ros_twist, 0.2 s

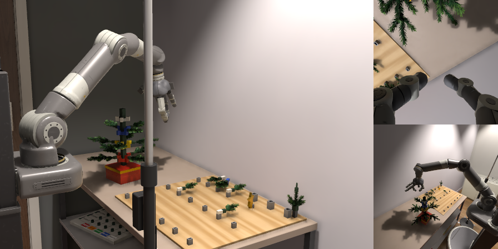R 683 370 1053, 22 0 -97, 55 83 12, 26, tips 0 -25 176, 30 125 157, 0 23 178, -30 124 157. Base. Camera -204 -1408 1436, 48 85 -21, 87 -49 1

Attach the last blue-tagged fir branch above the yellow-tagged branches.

twist: {linear: {x: 0.129, y: -0.169, z: -0.090}, angular: {x: 0.00, y: -0.03, z: 0.56}}
gripper: {position: 0.026}
thumb: {thumb_x: 0.000, thumb_y: 0.000, thumb_z: 0.000}
index: {index_x: 0.000, index_y: 0.000, index_z: 0.000}
middle: {middle_x: 0.000, middle_y: 0.000, middle_z: 0.000}
ring: {ring_x: 0.000, ring_y: 0.000, ring_z: 0.000}
cmd_vel: {linear: {x: 0.000, y: 0.000}, angular: {z: 0.00}}
